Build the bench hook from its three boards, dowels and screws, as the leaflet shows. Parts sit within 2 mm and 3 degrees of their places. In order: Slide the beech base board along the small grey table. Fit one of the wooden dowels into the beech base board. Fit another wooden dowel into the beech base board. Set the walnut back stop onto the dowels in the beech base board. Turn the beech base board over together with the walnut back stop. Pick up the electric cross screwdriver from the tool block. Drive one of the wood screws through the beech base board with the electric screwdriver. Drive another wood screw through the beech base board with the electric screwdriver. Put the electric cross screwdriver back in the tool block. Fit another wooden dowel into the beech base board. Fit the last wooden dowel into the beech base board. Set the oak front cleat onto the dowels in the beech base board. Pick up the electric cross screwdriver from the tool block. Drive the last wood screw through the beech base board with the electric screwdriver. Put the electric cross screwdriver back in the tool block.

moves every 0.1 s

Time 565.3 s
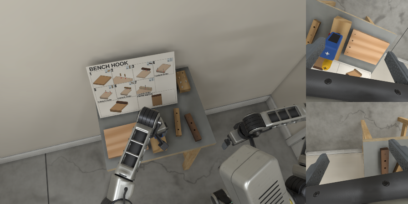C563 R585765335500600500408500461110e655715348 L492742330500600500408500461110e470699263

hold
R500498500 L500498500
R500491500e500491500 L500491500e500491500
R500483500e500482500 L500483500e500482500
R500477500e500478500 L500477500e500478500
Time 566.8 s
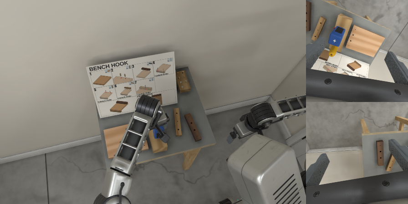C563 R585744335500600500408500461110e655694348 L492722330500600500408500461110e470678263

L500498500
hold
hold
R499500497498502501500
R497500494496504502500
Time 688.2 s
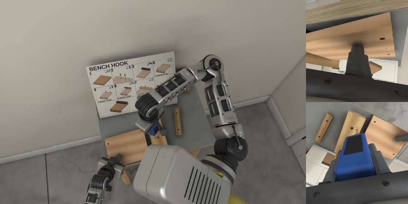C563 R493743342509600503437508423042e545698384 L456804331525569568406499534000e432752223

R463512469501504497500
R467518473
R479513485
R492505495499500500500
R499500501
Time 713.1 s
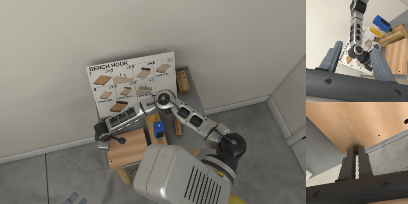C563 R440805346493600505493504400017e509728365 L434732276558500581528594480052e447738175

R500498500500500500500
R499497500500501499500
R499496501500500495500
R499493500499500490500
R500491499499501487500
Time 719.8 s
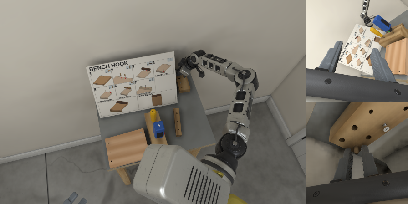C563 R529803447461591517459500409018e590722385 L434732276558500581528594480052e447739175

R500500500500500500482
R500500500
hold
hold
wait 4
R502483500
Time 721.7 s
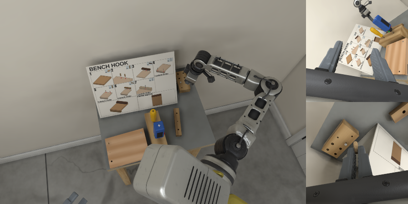C563 R538777416484598508458501409006e608721375 L434732276558500581528594480052e447739175

R459494471496503495500
R455494473497502495500
R455494473497502495500e458488520
R455494473497503495500e454486518
R454495474497503496500e451487515
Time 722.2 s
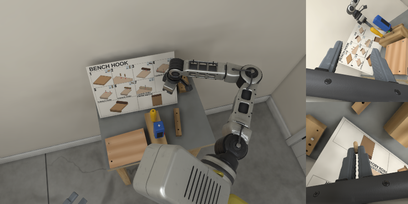C563 R514774400495600502453500412006e587715386 L434732276558500581528594480052e447738175

R454497474498501496500e450487511
R454498475498499497500e450489507
R453499476499496498500
R452501477500493500500
R452503477500491501500
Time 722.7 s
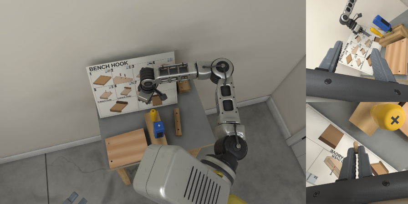C563 R488773387500600500457500410006e559710389 L434732276558500581528594480052e447739175

R454505476500491501500
R457507473500492501500
R461509469501493503500
R467512465502495505500e471502491
R472515461503497507500e476500491
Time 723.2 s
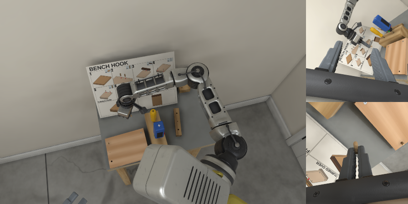C563 R466778370497600501470500405006e537712384 L434732276558500581528594480052e447738175

R476517457504497508500
R478519455504497508500
R479518455503497507500
R479518455503497507500
R479518455503498508500e472508482
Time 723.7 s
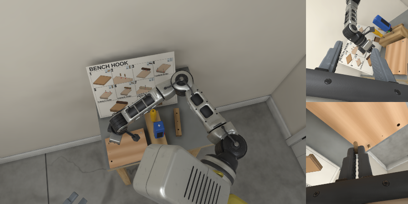C563 R453788346483598508475503403006e523716377 L434732276558500581528594480052e447739175

R478518455503498508500e470508478
R479519455504497508500e469511475
R480517458503497507500e471510474
R488510474502498504500e484507483
R496503492e495502495
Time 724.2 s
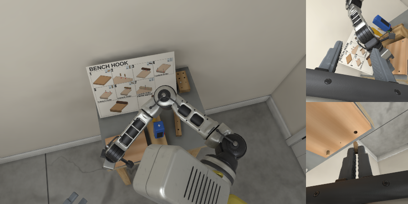C563 R443797324471595513479506403006e508721365 L434732276558500581528594480052e447739175

R500499500e501500501
hold
hold
R501509500
R503518500
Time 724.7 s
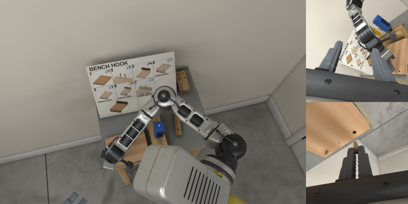C563 R443798324471595513479506403006e508721365 L434732276558500581528594480052e447739175

R503518500
R502513501500500501500
R501511501
R501510500
R501507500
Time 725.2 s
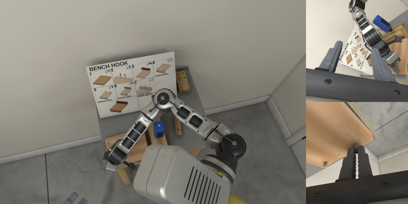C563 R444804324469594513478506403006e508726365 L434732276558500581528594480052e447739175

hold
hold
hold
R500502500499500499510
R500500500
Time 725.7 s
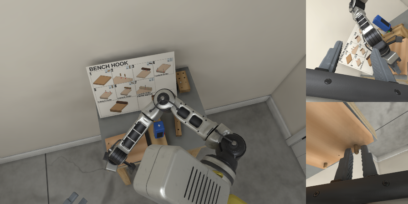C563 R444805324470595512479506402016e509726365 L434732276558500581528594480052e447739175

R500498500
R500498500500500499500
R500498500499501494500
R500497500498501489500
R500496500497501486500e492496490
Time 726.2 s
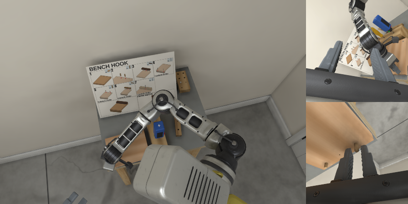C563 R444804324481598510478506403016e507726363 L434732276558500581528594480052e447739175

R500496500497501486500
R500496499497501486500
R501497499497501486500
R501496499496501486500
R501496499497500487500
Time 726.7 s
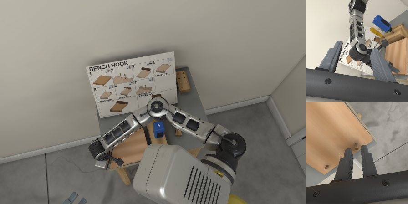C563 R445802324508600504478506403016e502727356 L434732276558500581528594480052e447738175

R501497500498500492500
R500499500
hold
R500500500500500500484
hold
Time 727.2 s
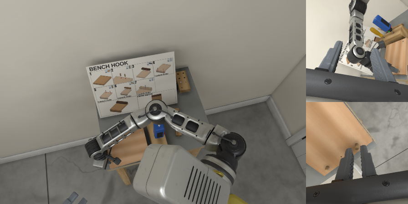C563 R445801324513599503478505402000e500727353 L434732276558500581528594480052e447738175

hold
hold
R500501500
R501506501
R501510501
R501511501
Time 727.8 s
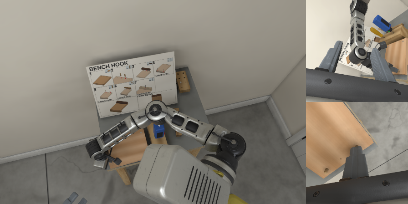C563 R445803324513599503478505403000e500729353 L434732276558500581528594480052e447738175

R501512500
R502517501
R503519501
R502518501
hold
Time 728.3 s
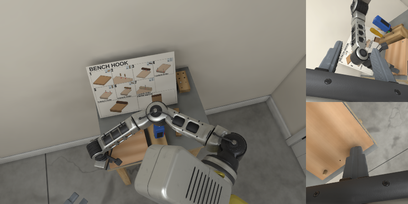C563 R445805324512599503478505403000e501730353 L435732276558500581528594480052e447738175

hold
R500496501e500493502
R500478505500501500510
R505468518500505502508
R513472532500509503505
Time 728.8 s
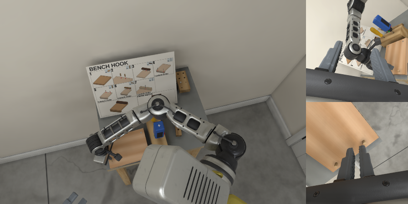C563 R447796330511599502473505404006e502725357 L434732276558500581528594480052e447739175

R517480540500510503500
R518483542500511502507e528486532
R519482543500511502500e530486529
R519483543500511503507e532489527
R519483544500511503500e533489524
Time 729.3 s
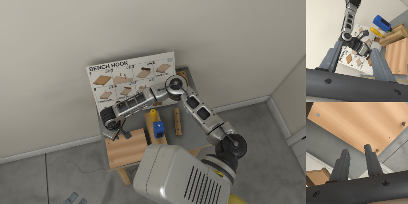C563 R457786353505600501454503411028e519717375 L434732276558500581528594480052e447738175

R519483543500511502507
R519483542500511502500
R520484542500511503506
R524486539500511503500
R528488535500512502500e537494513
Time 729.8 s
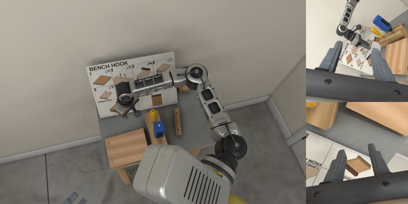C563 R469777376500600499436500423041e538714385 L434732276558500581528594480052e447739175

R533490530501514501500e538494511
R539493525501516500500e541496509
R544495520500517499500e544499507
R546496517499518499500e545499504
R547497516500518500500
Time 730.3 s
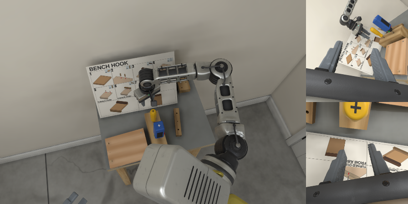C563 R492774388499600500415499447041e561712389 L434732276558500581528594480052e447738175

R548498515500517500500
R546500513500517499500
R543503508500517499500
R538510500500515499500
R533516492500513500500
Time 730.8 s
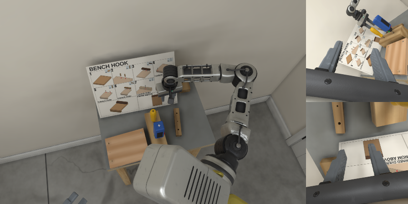C563 R515776392500600500403500476041e585715386 L434732276558500581528594480052e447738175

R527523482500512500500
R522529475500510500500
R519533471500509499500
R517531471500509500500
R510519481499506500500
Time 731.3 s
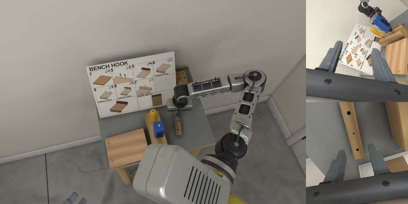C563 R526792378500600500400500494041e596720382 L434732276558500581528594480052e447738175

hold
R500501499
R500500500
R500502501
R500515509
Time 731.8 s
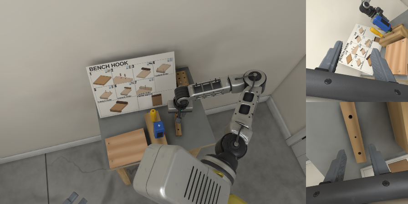C563 R526793378500600500400500495041e597720382 L434732276558500581528594480052e447738175

R501529515
R501532514
R500528509
R500525504
R500522501e491502504
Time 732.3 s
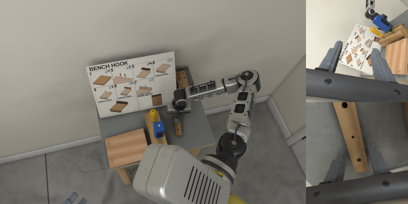C563 R527809383500600499400500495041e592723384 L434732276558500581528594480052e447738175

R500513500e493499503
R500504500
R500500500
R500500500501500500460
R500500500
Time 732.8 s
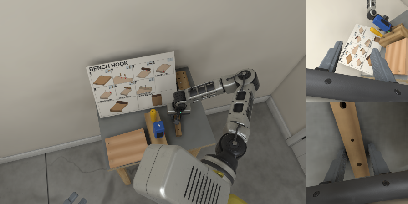C563 R527811383500600500400500495028e590722385 L434732276558500581528594480052e447738175

R500500500500500500500
hold
R500500500
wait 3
R500479500 L514499516e499514507
R499457499 L527497531500500500497e498529516
